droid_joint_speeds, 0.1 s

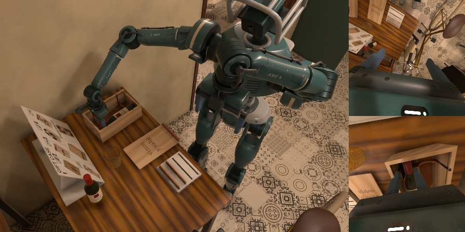R joints 65 70 -98 70 -85 58 10, 419 -531 852, 1 2 -100, -20 -98 -2, 35. L joints 135 8 -103 48 128 -115 44, 475 78 1420, 0 0 -100, 0 100 0, 110. Torso joints 499. Base. Camera 936 234 2025, -52 -33 -79, -57 82 4

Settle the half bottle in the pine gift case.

[-0.36, -0.34, 0.07, -0.50, 0.20, -0.25, -0.25, 0.68, 0.00, -0.02, 0.00, -0.04, 0.00, -0.02, -0.02, 0.00, -0.006, 0.000, 0.000, 0.00]
